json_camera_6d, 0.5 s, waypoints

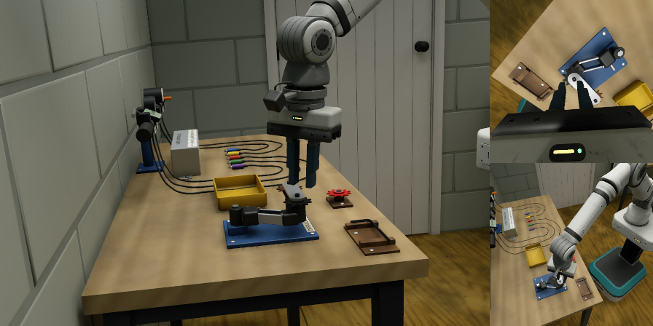R 95 25 875, 1 95 30, -85 -15 50, 20. Camera 352, -7 -97 -25
{"arm": {"position": [0.095, 0.025, 0.875], "rotation": [-0.519, 0.258, -0.815, -0.855, -0.150, 0.497], "gripper": 0.020}}

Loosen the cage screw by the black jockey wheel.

{"arm": {"position": [0.087, 0.040, 0.880], "rotation": [-0.710, 0.214, -0.671, -0.702, -0.137, 0.699], "gripper": 0.020}}
